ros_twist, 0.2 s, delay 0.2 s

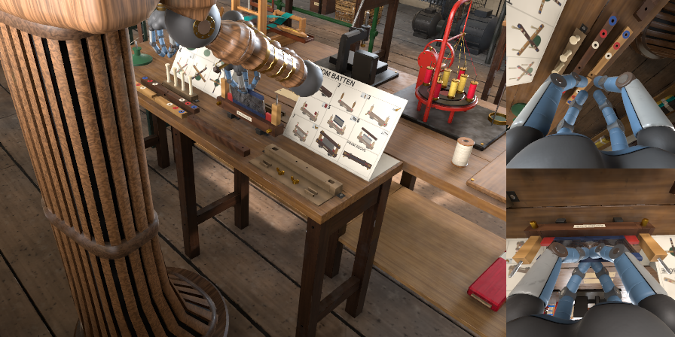R 638 59 1026, 22 -3 -97, 80 57 17, 9, tips 0 -15 176, 11 -4 176, -3 13 177, -14 3 176. L 594 449 1092, 0 0 -100, -30 -95 0, 23, tips 0 22 179, 21 0 178, 0 -21 178, -21 0 178. Base. Camera -672 -1019 1821, 64 51 -57, 63 -78 1

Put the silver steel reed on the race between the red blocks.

right_twist: {linear: {x: 0.021, y: -0.004, z: 0.000}, angular: {x: 0.03, y: 0.21, z: 0.04}}
right_gripper: {position: 0.000}
right_thumb: {thumb_x: 0.000, thumb_y: 0.000, thumb_z: 0.000}
right_index: {index_x: 0.000, index_y: 0.000, index_z: 0.000}
right_middle: {middle_x: 0.000, middle_y: 0.000, middle_z: 0.000}
right_ring: {ring_x: 0.000, ring_y: 0.000, ring_z: 0.000}
left_twist: {linear: {x: 0.000, y: 0.000, z: 0.000}, angular: {x: 0.00, y: 0.00, z: 0.00}}
left_gripper: {position: 0.024}
left_thumb: {thumb_x: 0.000, thumb_y: 0.000, thumb_z: 0.000}
left_index: {index_x: 0.000, index_y: 0.000, index_z: 0.000}
left_middle: {middle_x: 0.000, middle_y: 0.000, middle_z: 0.000}
left_ring: {ring_x: 0.000, ring_y: 0.000, ring_z: 0.000}
cmd_vel: {linear: {x: 0.000, y: 0.000}, angular: {z: 0.00}}
